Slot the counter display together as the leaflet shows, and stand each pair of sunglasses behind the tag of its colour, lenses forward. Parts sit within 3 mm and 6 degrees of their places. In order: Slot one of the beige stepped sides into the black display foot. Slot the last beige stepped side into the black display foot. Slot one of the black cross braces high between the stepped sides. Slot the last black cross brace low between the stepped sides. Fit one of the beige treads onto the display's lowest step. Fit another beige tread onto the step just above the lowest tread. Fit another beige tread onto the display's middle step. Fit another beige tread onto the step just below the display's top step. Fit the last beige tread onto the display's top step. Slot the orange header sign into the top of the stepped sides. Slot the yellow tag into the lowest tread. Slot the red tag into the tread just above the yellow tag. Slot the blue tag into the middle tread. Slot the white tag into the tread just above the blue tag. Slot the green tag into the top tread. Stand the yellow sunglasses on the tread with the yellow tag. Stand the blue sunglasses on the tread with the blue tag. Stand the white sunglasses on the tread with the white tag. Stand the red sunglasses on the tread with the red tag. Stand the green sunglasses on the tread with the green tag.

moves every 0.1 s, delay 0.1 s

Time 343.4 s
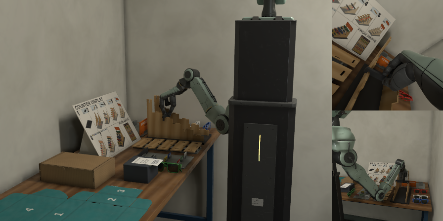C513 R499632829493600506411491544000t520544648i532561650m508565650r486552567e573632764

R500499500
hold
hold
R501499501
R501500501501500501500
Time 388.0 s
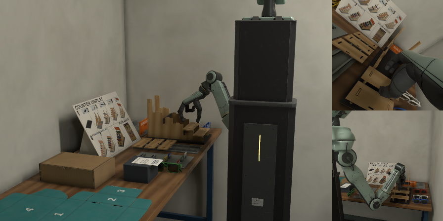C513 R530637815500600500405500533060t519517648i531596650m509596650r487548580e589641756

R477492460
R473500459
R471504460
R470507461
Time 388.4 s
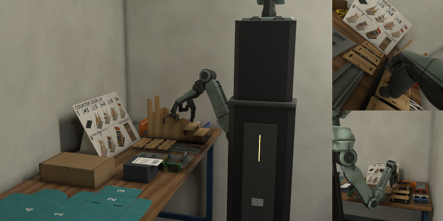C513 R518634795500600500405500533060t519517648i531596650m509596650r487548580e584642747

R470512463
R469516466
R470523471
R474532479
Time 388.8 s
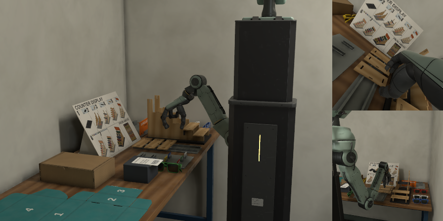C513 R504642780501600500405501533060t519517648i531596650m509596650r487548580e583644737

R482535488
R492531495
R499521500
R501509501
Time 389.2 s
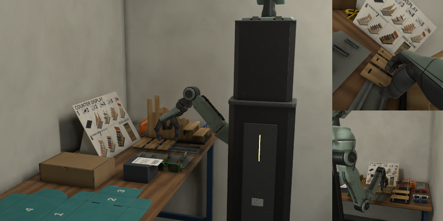C513 R499655777501600500405501532060t519517648i531596650m509596650r487548580e587647732

hold
R500500500
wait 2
R500507501
R500514501500499500500
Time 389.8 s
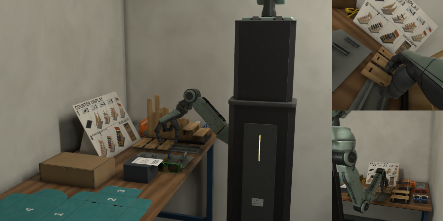C513 R499655777500600500405500532060t519517648i531596650m509596650r487548580e588647731

R503511499
R506503498
R507500498
R506500498
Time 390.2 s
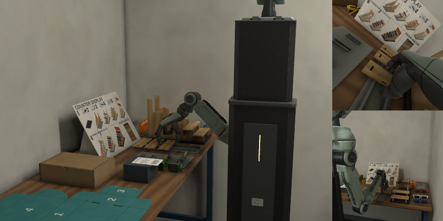C513 R501659776500600500405500532060t519517648i531596650m509596650r487548580e591648730

R503502499
R501503500
R500505500
R499505500
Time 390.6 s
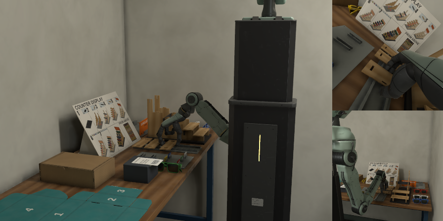C513 R502660776500600500405500532060t519517648i531596650m509596650r487548580e592648729

R499503500
hold
R500501500t500502500i500498500m500498500
Rt500505500i500495500m500495500
Ri500495500
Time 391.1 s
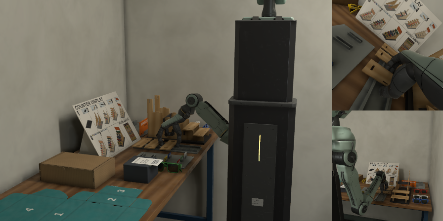C513 R502661776500600500405500532060t520517648i531596650m509596650r487548580e592648729

Rt500504500i500495500m500495500
Rt500499500i500495500m500495500
Rt500504500i500498500m500498500
Rt501514498i499495499m499495498r500500497
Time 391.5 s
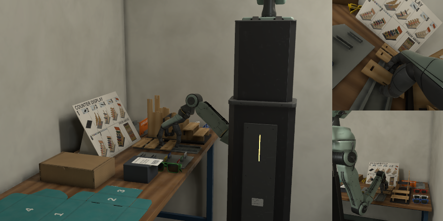C513 R502661776500600500405500532052t520520649i531590650m509590650r487548580e592648729

Rt502525495i499491498m499492497r500500496
Rt502526495i499489498m499489497
Rt502526495i499487498m500487497r500500497
Ri499486498r500500497
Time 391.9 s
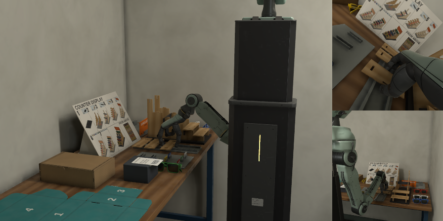C513 R502661776500600500405500532048t520523648i531590650m508590649r487548576e592648729

Rr500500497
Rr500501497
R500499500t501526494r500501497
R500492500
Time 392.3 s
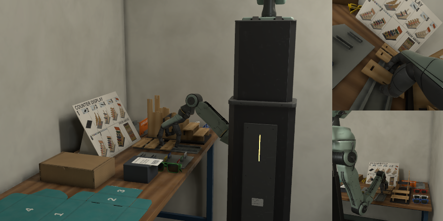C513 R502661776500600500405500532048t520522649i531590650m508590650r487549572e592648729

R499483500r500501497
R496471503
R493460506
R491452513r500501498
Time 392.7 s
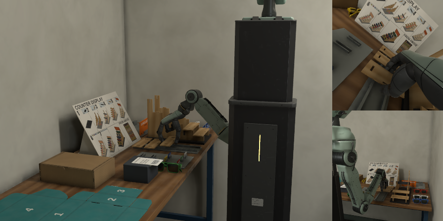C513 R501654776500600500405500532048t519522649i531589650m508590650r487550569e588647731

R492451520
R497455528
R505462535
R515474542
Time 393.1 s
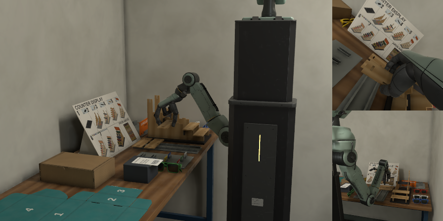C513 R498631787500600500405500532048t519522649i531589650m508590650r486551567e572638749

R524486545
R529495546
R530501545
R529506542501501500500
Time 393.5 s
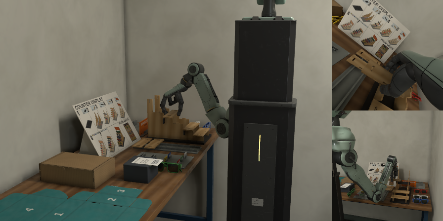C513 R509626807500600500405500531048t519522649i531589650m508590650r486551567e575634761

R527510537
R520515527
R512519517
R503520509
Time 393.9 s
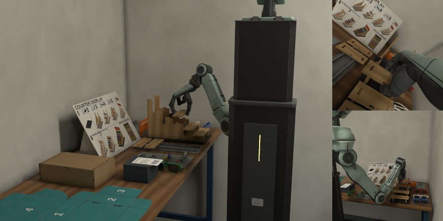C513 R519631821500600500405500532048t519522649i531589650m508590650r486551567e582635764

R496519504
R496512501
Rt503526494r500501500
R500500500500500500500
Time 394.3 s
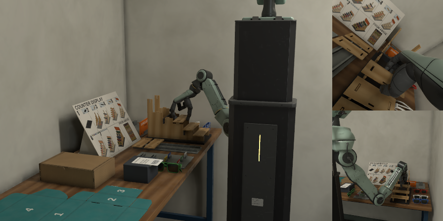C513 R519638823500600500405500532048t519522649i531589650m508590650r486551567e583636762

hold
hold
R499501500
R497502500499501500500
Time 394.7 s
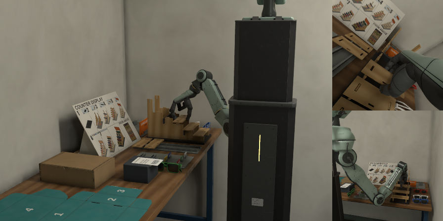C513 R519638823500600500405500532048t520522649i531590650m508590650r486552567e583636762

R498503499
R499503500
R500505500
R500507500
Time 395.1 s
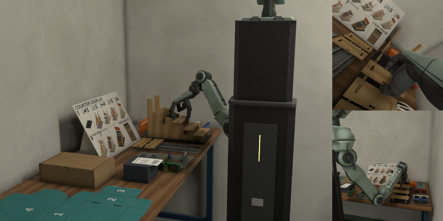C513 R518639823500600499406500533048t520522649i531590650m508590650r486552567e583636761

R501505500
hold
R500501500
R500501500500500500500
hold
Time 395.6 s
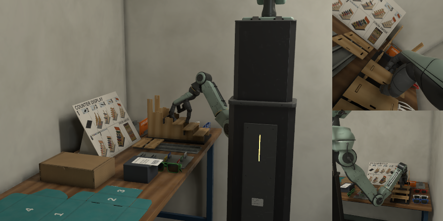C513 R518641823500600499406500533048t520522648i531590650m508590650r486552567e583637760

hold
Rt501513498i499493499m500494499
R500500500t500501500i500500501m500499500
Rt500499500i500501500m500501500
hold
Rt500500499i500501500m500501500
Rt500499500i500501500m500501500
Rt500496500i500505500m500505500r500500501
Rt500495500r500498505
Rt500497500r500499506
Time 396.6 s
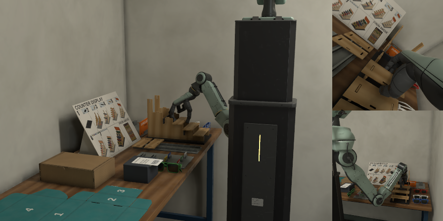C513 R518641823500600499406500533057t519518648i531594650m509594650r486552568e583637760

R500498500i500501500r500499506
R500489500m500499500r500499506
R500479498i500499500r500498505
R497471492r500498505
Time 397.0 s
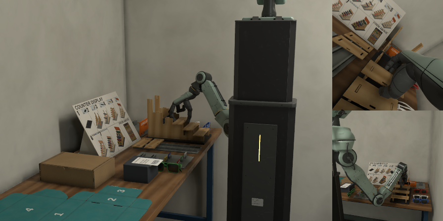C513 R518638823500600499406500533061t519516648i531596650m509596650r487550576e582635762

R492469483
R484476471
R477487462
R473498459
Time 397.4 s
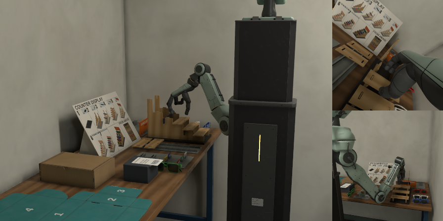C513 R514627816500600500406500533061t519516648i531595650m509595650r487548580e577633763

R471508460
R470519465500499500500
R470527470
R471532473
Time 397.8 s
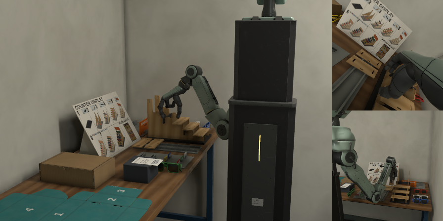C513 R500632797500600500405500532061t519516648i531595650m509595650r487548580e573637750

R472534475
R473535476
R474534478
R481530485
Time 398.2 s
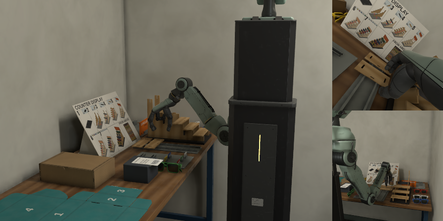C513 R487647786501600500405501532060t519516648i531595650m509595650r487548580e574641741

R490524492
R496513497
hold
hold
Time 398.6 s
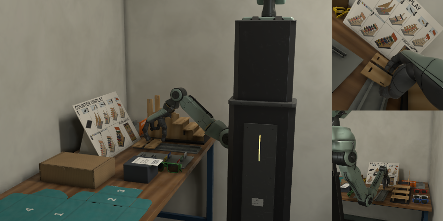C513 R483655782500600500405500532060t519516648i531595650m509595650r487548580e575642738

hold
hold
R500507500500499500500
R500513500
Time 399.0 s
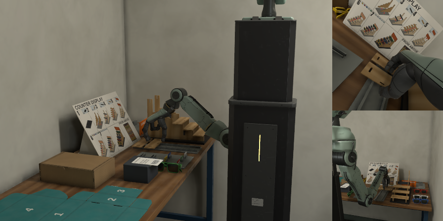C513 R483656782500600500405500532060t519516648i531595650m509595650r487548580e576642738

R503510500
R506503499
R507501497
R507501497
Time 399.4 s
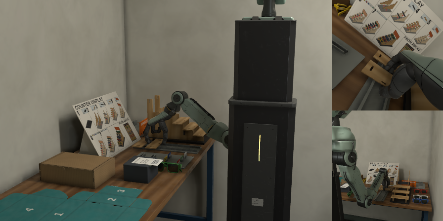C513 R485659782500600500405500531060t519516648i531595650m509595650r487548580e579644736

R504502499
R500503500
R499505500
R499506500
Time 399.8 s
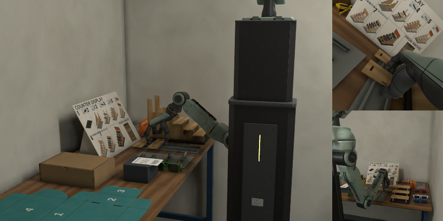C513 R486660781500600500405500531060t519516648i531595650m509595650r487548580e580644736

hold
hold
Rt500502500i500498499m500498500
Rt500505500i500494499m500495500
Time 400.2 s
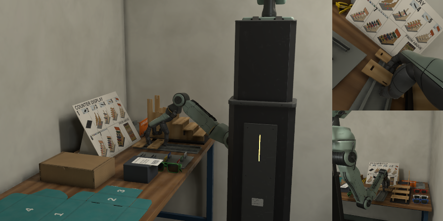C513 R486661781500600500405500531060t519516648i531595650m509595650r487548580e580644736

Rt500505500i500495500
Rt500505500i500496500m500495500
Rt500499500i500496500m500495500
Rt500504500i500498500m499498500
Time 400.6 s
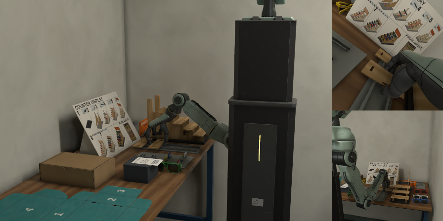C513 R486661781500600500405500531052t519519649i531590650m509590650r487548580e580644736

Rt501515498i499494499m499494498r500501497
Rt502526495i499491498m499491497r500500496
Rt502526495i499489498m500489497
Rt502526495i499487498m500487497r500500497
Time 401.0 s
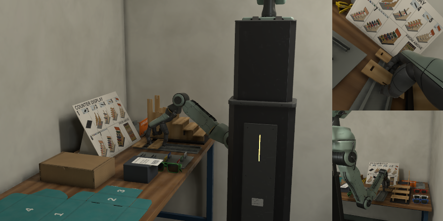C513 R486661781500600500405500531048t520522648i531589650m508589650r487548576e580644736

Rr500500497
Rr500500497
Rr500501497
R500499500r500501497
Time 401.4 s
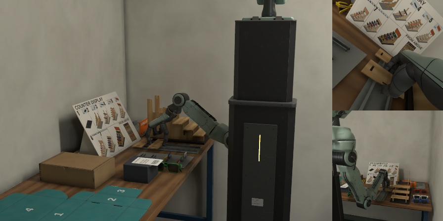C513 R486661781500600500405500531048t520521649i531589650m508589650r487549573e580644736

R500494500
R501486500r500501497
R503474500
R506464501
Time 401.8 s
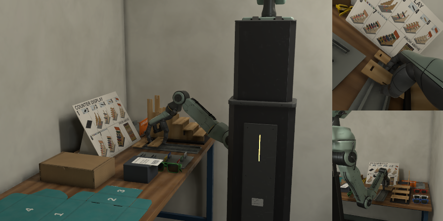C513 R486657781500600500405500531048t520521649i531589650m508589650r487550570e579644736

R511458502t501526494r500501498
R515455505
R518456512
R519460520
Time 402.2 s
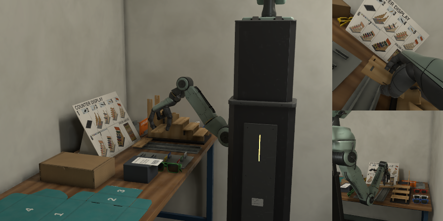C513 R492636784499600500405499531048t519522648i531589650m508589650r486551567e572639744

R517467530
R514473539
R511479544
R511483546
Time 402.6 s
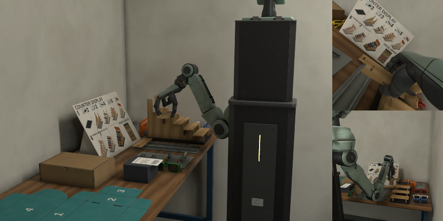C513 R499624800500600500405500531048t519522648i531589650m508589650r486551567e568632757

R512488547
R513493547
R513500543501501500500
R512507537
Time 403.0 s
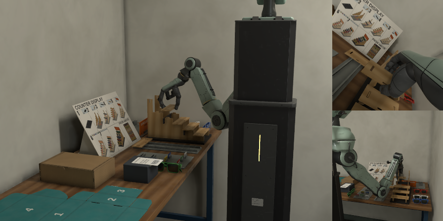C513 R504621820500600499405500532048t519522648i531589650m508589650r486551567e570626769

R508514524
R504518512
R499520504
R495518502
